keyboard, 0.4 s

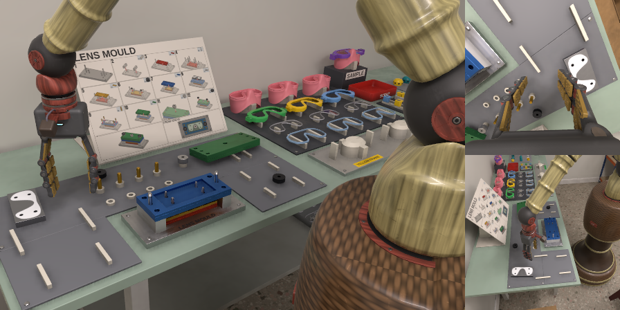R -319 505 818, 1 100 0, -100 1 -8, 70. Base. Camera 573, 2 46 89, 100 -4 0

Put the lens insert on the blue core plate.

> a84 f14 s2 q20
